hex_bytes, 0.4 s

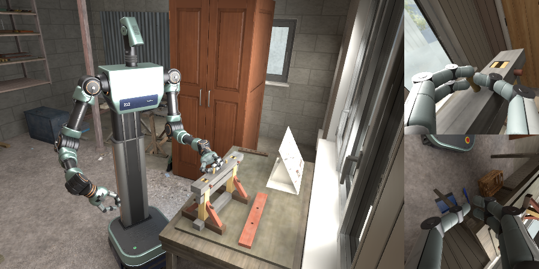R -394 826 1011, 48 79 38, 53 -61 59, 3, tips 0 -11 146, 12 10 147, -12 9 147. L 71 631 1044, 19 -1 -98, -87 46 -17, 1, tips 0 11 130, 12 -5 129, -12 -9 130. Base. Camera 915, 1 40 92, 100 -3 0

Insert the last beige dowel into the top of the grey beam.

800800800800800800F9A8008008008008008008008008007E97DD808800800800FFF800800800800800800800800800800800800
